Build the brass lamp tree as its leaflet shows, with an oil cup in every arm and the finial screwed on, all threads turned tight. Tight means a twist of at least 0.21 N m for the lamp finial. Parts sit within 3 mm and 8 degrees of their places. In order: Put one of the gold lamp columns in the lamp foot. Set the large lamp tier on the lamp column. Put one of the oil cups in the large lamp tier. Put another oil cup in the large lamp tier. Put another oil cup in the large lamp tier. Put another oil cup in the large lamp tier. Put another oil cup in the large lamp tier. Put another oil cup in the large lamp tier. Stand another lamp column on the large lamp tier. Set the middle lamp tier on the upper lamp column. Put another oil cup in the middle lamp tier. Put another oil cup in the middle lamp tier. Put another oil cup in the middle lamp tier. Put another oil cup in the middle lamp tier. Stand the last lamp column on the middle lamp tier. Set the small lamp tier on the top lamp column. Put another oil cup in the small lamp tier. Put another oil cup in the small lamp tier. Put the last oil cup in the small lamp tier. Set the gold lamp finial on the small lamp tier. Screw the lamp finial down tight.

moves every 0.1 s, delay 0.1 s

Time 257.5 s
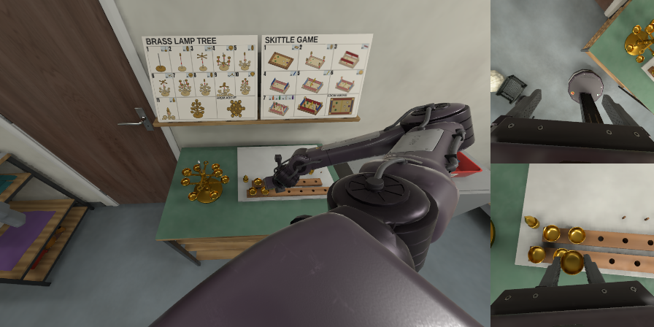C550 R526661353490591539597500525040e597554318 L398564264500600500578500563110e405493189 E461550

R451477493500488500500
R451479492500488500500e473507525
R451480491500487500500e468504526
R450480492501487500500
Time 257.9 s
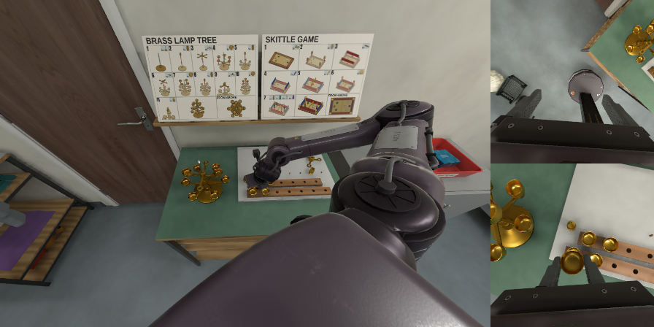C550 R507653350484591538591500540040e590556325 L398564264500600500578500563110e406493188 E461550

R450482491500487500500
R449483492500487500500
R449484492500487500500
R449486492500487500500e457499518
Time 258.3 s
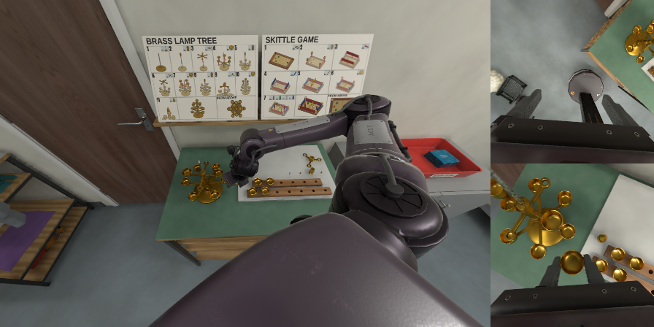C550 R482645347476591533580500560040e570559337 L398564264500600500578500563110e406493188 E461550

R449488491500488501500e455497514
R449491491500489501500
R452495492500490500500
R459499493500492500500
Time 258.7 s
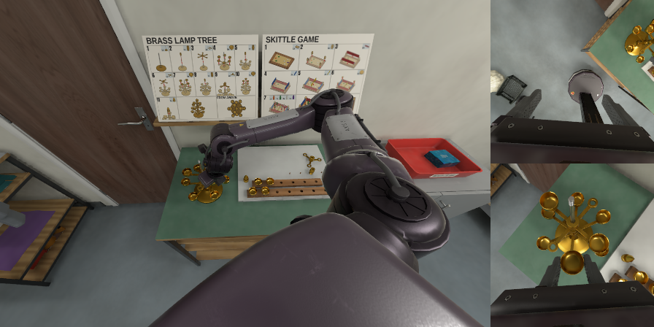C550 R463641344471591528570500572040e555558341 L399564264500600500578500563110e406493188 E461550

R470504495501494501500
R483506496501496501500
hold
R501500499
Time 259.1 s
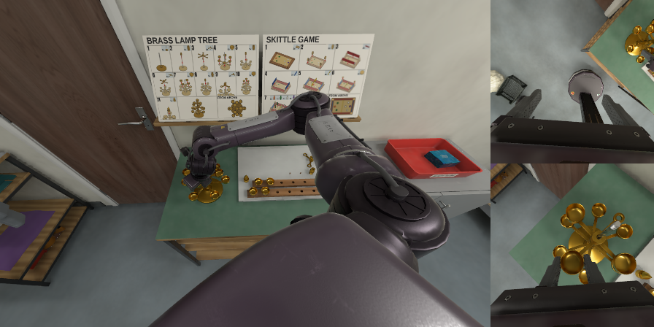C550 R451643342468591527564499577040e543560342 L399564264500600500578500563110e406493188 E461550

hold
hold
hold
hold
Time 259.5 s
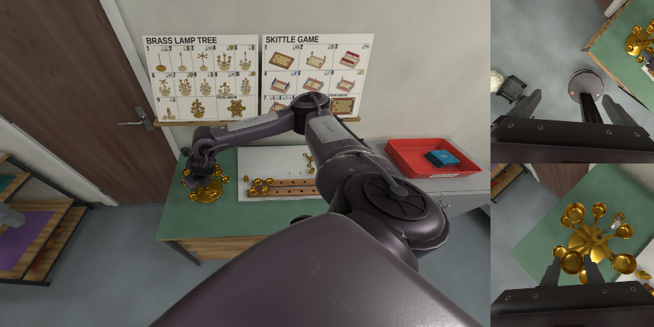C550 R451643342468591527564500577040e543560342 L399564264500600500578500563110e406493188 E461550

hold
hold
R503505499
R503511499
R502513500
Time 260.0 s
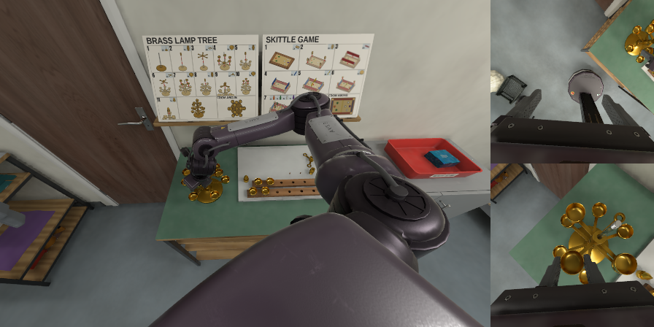C550 R452645342468591527564500577040e543561342 L399564264500600500578500563110e406493188 E461550

R501511500
R501507499
hold
hold
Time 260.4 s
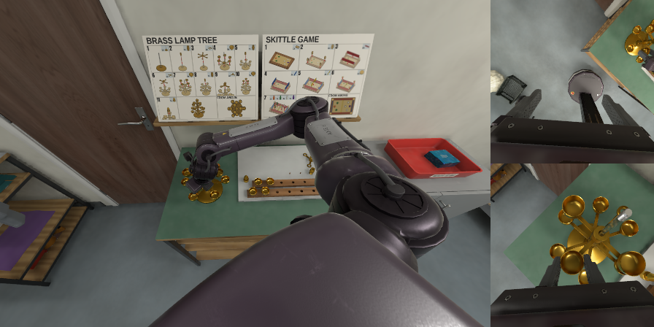C550 R452649342468591527564500577040e543563342 L399564264500600500578500563110e406493188 E461550

hold
hold
R501499499500500500512
hold
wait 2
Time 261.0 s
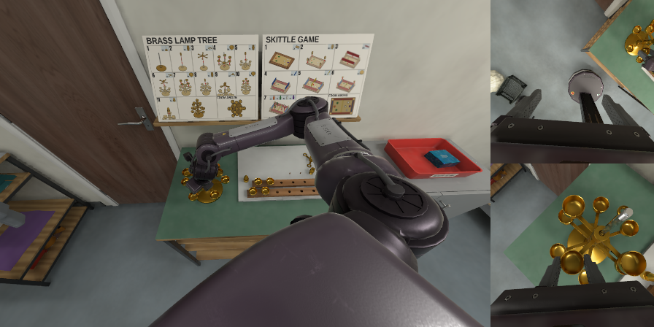C550 R452649342468591527564500577052e543563342 L399564264500600500578500563110e406493188 E461550

R501492500
R501480500e500489502
R511475503499503500500
R530478509498507499500
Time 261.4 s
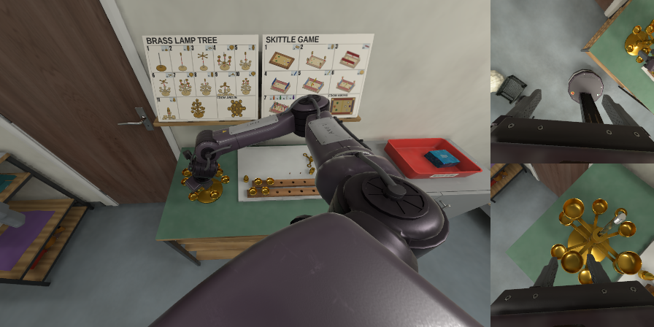C550 R452643342468591527564500577052e545559342 L399564264500600500578500563110e406493188 E461550

R546488513497511498500
R553501516497513498500
R554510517497514498500e539498492
R553515517496514498500e536499489
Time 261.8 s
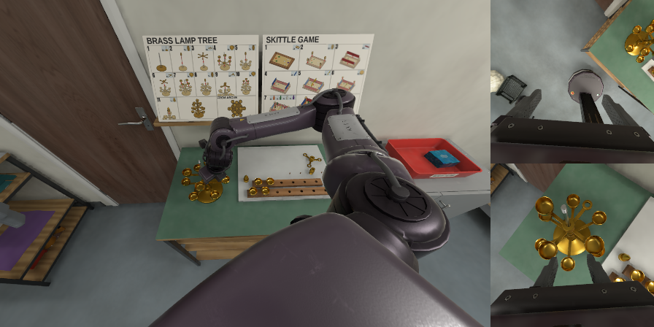C550 R472641349475593528576501564052e563557340 L399564264500600500578500563110e406493188 E461550

R551517516496515498500e533500488
R552519515496516498500e532499487
R551519515496516498500
R551521514496515498500
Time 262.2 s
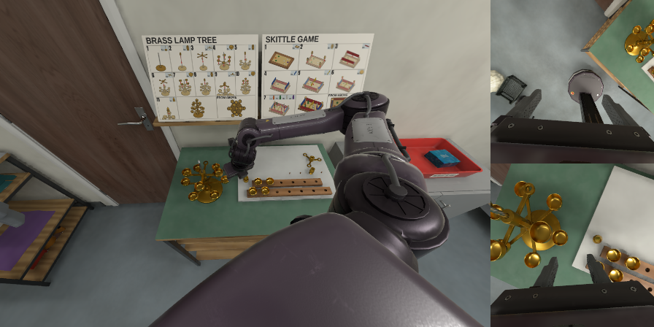C550 R492647355483595527588502547052e575557335 L399564264500600500578500563110e406493188 E461550

R550522514497515498500
R549523515497515498500
R547524514497513498500
R546526513497512498500
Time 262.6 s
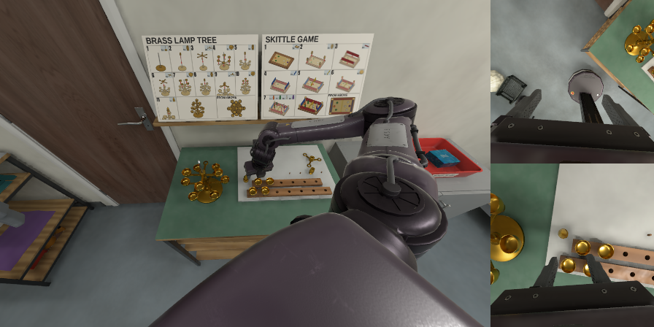C550 R517659363493597524597502523052e587557328 L398564264500600500578500563110e406493188 E461550

R539524511498510498500
R527519507499507499500
R516511503499504500500
R506504500
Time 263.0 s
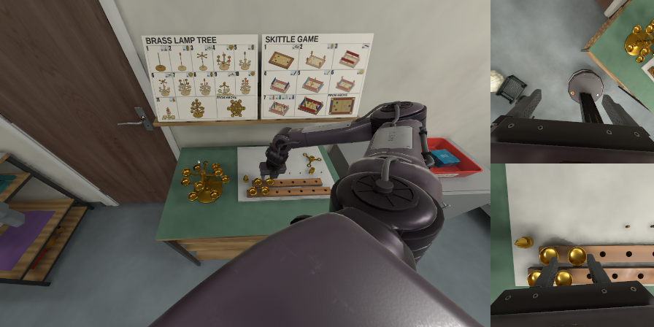C550 R531668368498598521599500511052e588557326 L398564264500600500578500563110e405493188 E461550

hold
hold
hold
hold
hold
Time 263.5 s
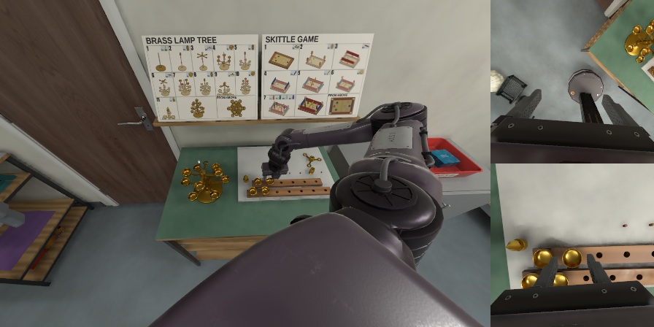C550 R532669368498598521600500509052e589558326 L398564264500600500578500563110e406493188 E461550

R499498498
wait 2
R500499499
hold
R500501499
R500508499
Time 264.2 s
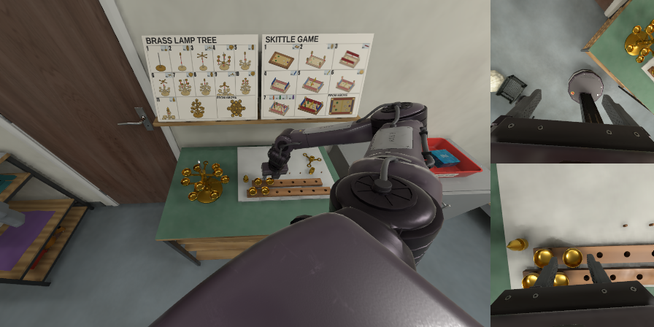C550 R532670368498598521600500509052e589558326 L398564264500600500578500563110e406493188 E461550

R500516498
R500518498
R500516498
R500509499e493502505
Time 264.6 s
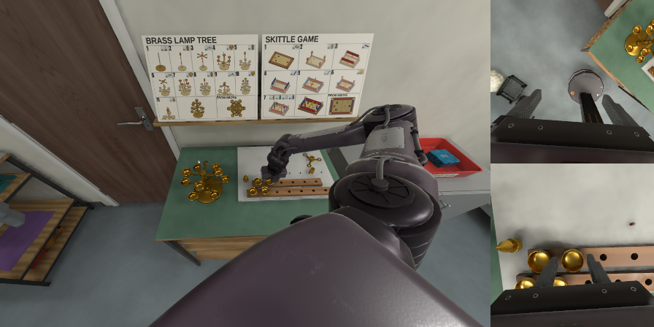C550 R532676368498598521600500509052e587560327 L398564264500600500578500563110e406493188 E461550

hold
hold
hold
hold
hold
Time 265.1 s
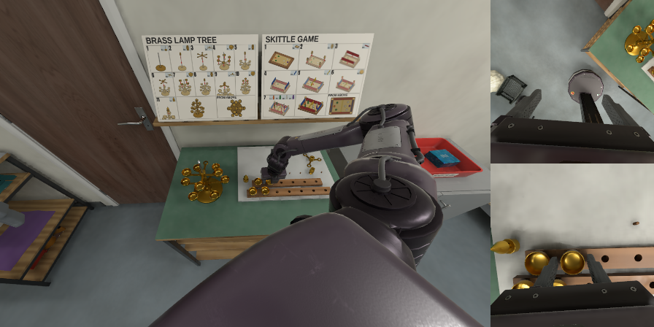C550 R532678368498598521600500509052e585560328 L398564264500600500578500563110e406493188 E461550

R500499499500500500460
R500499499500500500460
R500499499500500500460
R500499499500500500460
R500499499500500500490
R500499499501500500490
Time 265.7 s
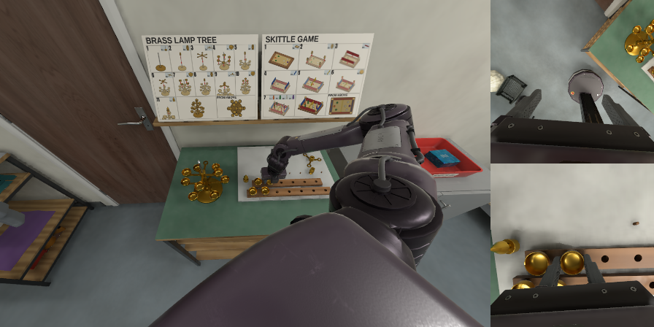C550 R532678368498598521600500509040e585560328 L398564264500600500578500563110e406493188 E461550

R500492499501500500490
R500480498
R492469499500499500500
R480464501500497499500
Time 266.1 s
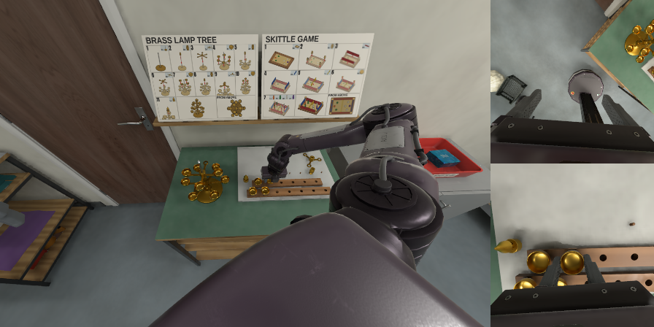C550 R532672368498598521600500510041e588558326 L398564264500600500578500563110e406493188 E461550

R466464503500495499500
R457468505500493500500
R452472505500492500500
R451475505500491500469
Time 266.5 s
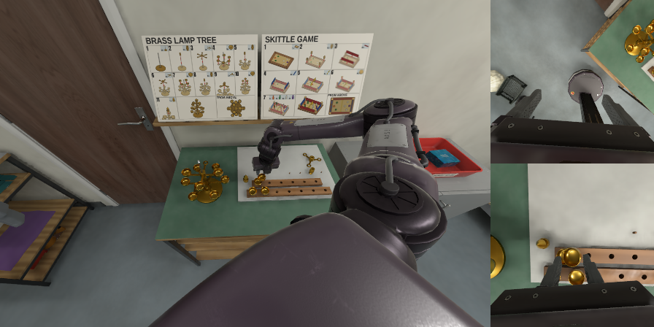C550 R519659370496598521599500517031e583557330 L398564264500600500578500563110e405493189 E461550

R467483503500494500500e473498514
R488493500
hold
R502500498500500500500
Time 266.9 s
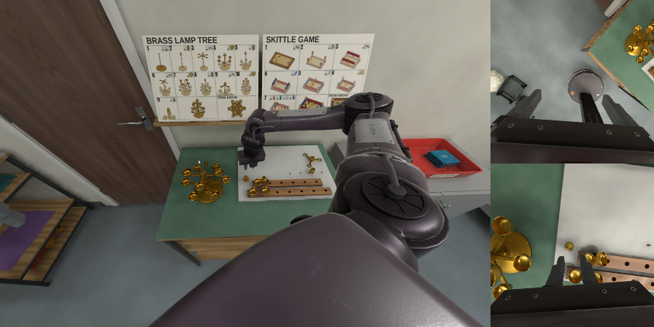C550 R505652371495598521597500525019e575557335 L399564264500600500578500563110e406493188 E461550

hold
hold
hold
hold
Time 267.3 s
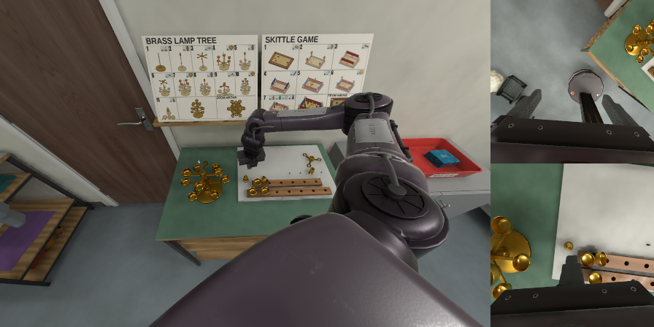C550 R505653371495598521597500525000e574557335 L398564264500600500578500563110e405493188 E461550

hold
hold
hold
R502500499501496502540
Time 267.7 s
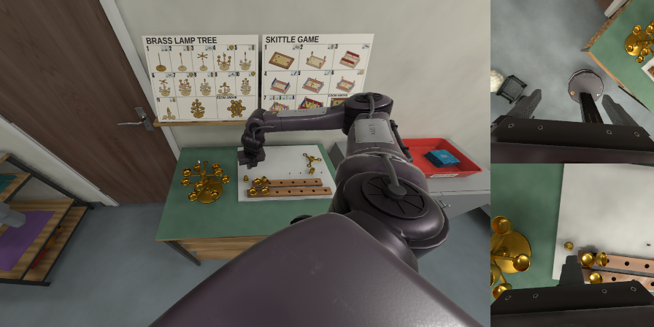C550 R505653371495598521597500525000e574557335 L399564264500600500578500563110e406493188 E461550

R504502499502492503540
R506504499502489504540
R507505500502486506540
R507505500503484507536
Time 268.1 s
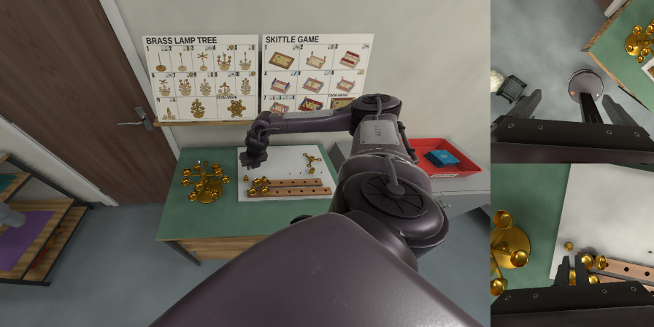C550 R507654371489597521593503535016e579557333 L399564264500600500578500563110e406493188 E461550

R506504499503484507500
R506503499503484507500
R506504499503483507500
R505504498503483507500
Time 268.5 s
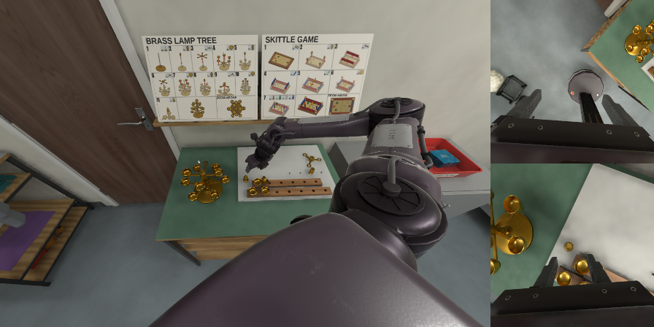C550 R509656372473594521581510557052e587556327 L398564264500600500578500563110e405493188 E461550

R505504498503484507500
R506503499503484507500
R506503498503484507500
R506502498503484507500
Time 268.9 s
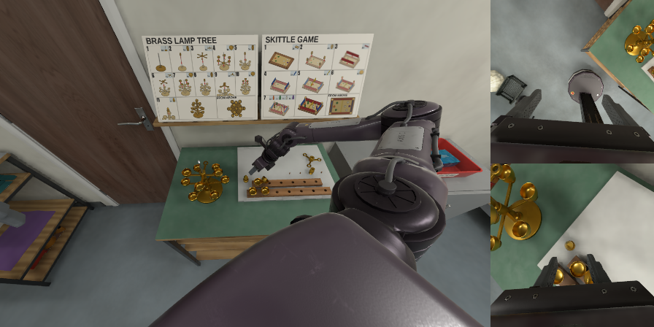C550 R512658371459590516562515577052e592555323 L398564264500600500578500563110e405493188 E461550

R505503497503484507500
R506503498503484507500
R506502498503484507500
R506502497503484506500
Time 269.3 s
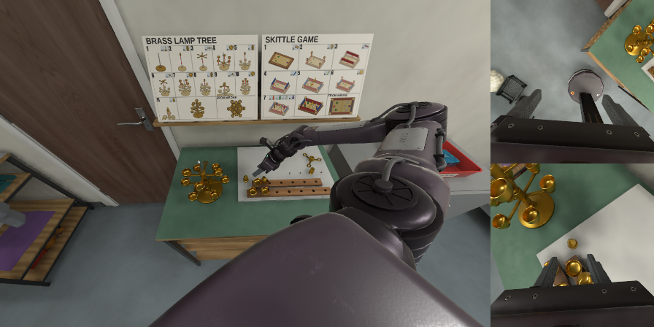C550 R514660371446584508540517590052e594555322 L398564264500600500578500563110e405493188 E461550

R506503497503483506500
R506503497503484507500
R507502496502484507500
R507502497503484507500
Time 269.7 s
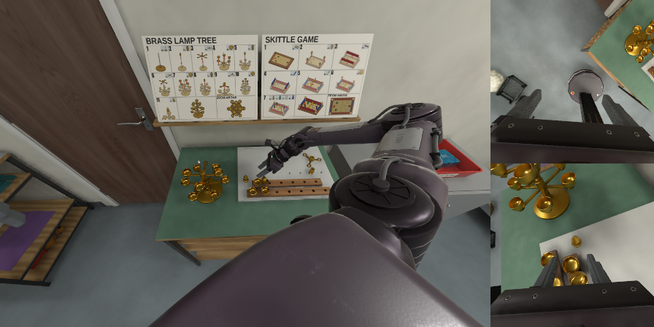C550 R517662370438578497514515598052e593556322 L398564264500600500578500563110e405493188 E461550

R508502497503484507500
R508503496503484506500
R509503497503484506500
R509503497502484506500
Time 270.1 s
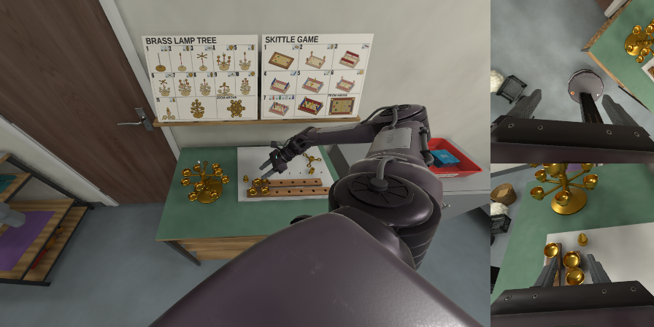C550 R521663369432571481484511598052e588560326 L398564264500600500578500563110e405493188 E461550

R509502497502486506500
R508502497502489504500
R506501498502492503500
R503499498501495502500
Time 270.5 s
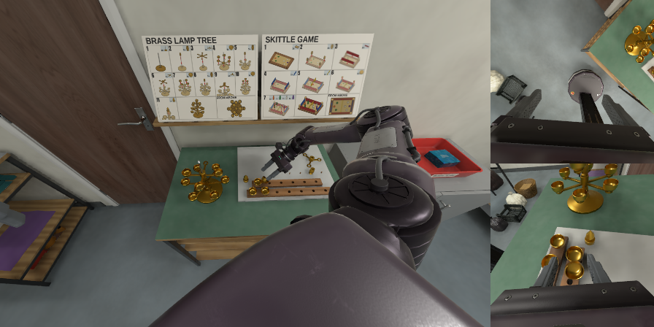C550 R525665369431567471466506594052e584562329 L398564264500600500578500563110e405493188 E461550

hold
R500499499
hold
R499501499
R499511499
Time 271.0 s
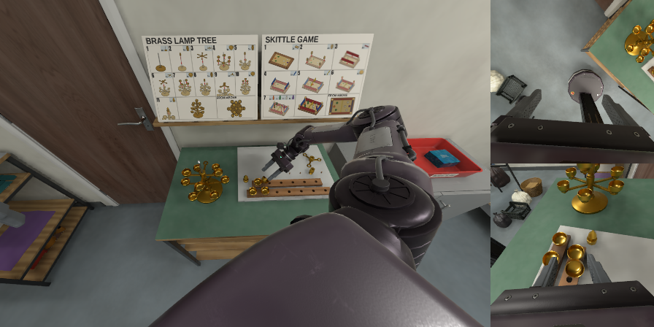C550 R526665369431566468462505592052e582562330 L398564264500600500578500563110e405493188 E461550

R500521498
R500525498
R500522499
R500512498
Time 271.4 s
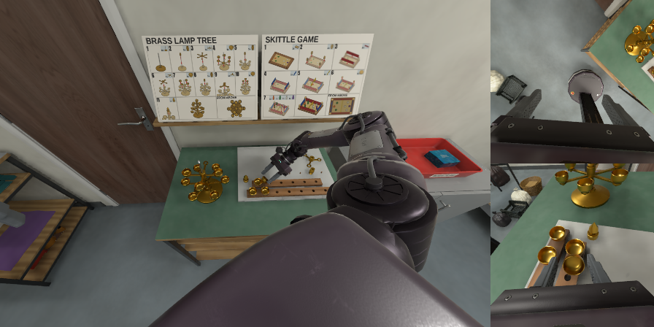C550 R525673369432565468462505592052e578568331 L398564264500600500578500563110e405493188 E461550

R500503498
hold
hold
R500498499500500500460
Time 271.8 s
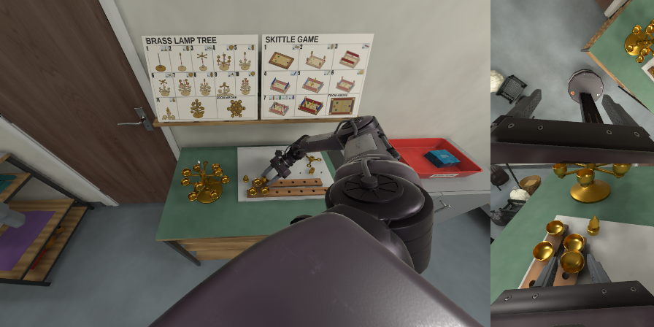C550 R526676369431566468462505592052e577570331 L398564264500600500578500563110e405493188 E461550

R500499499500500500460
R500499499500500500460
hold
R499499498500500500460
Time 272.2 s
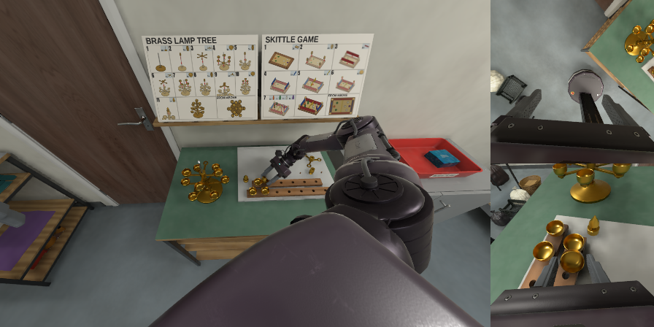C550 R526676369431565468462505592044e577570331 L398564264500600500578500563110e405493188 E461550

R499499498501500500490
R500497498501500500490
R505487501500500500490
R508476503500501499500e509481500
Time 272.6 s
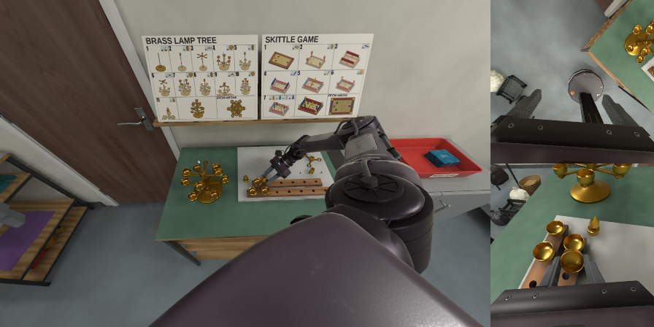C550 R525676368431566468462505592040e577570331 L398564264500600500578500563110e405493188 E461550

R503467499498506497500e519473494
R496462493497512494500e529472486
R488465488496515492500
R481470485496515492500
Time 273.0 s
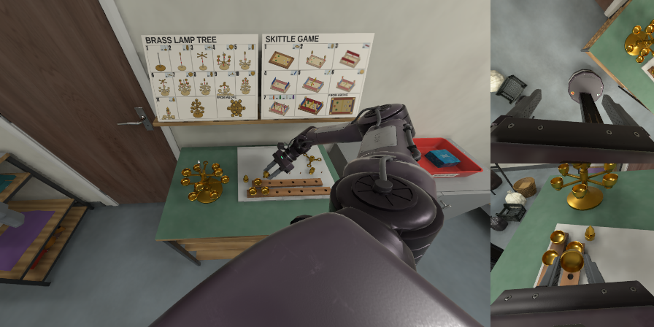C550 R527663368432569474472509596040e587559327 L398564264500600500578500563110e406493188 E461550

R477474486496515492500
R477477488496516492500
R477479490495516492500
R476480491495516492500
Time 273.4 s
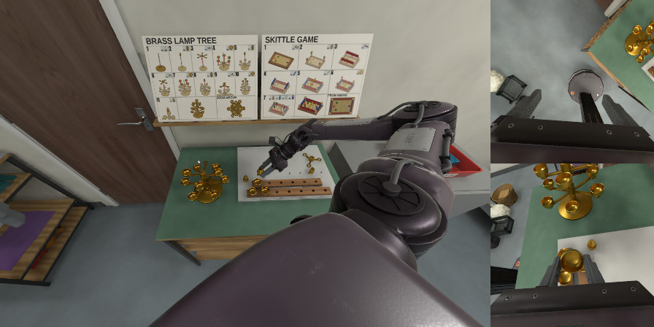C550 R517652363437576486497517599040e596553319 L398564264500600500578500563110e405493188 E461550

R476482492496516492500
R476482493496516492500
R476483496496516492500
R475484499496515492500
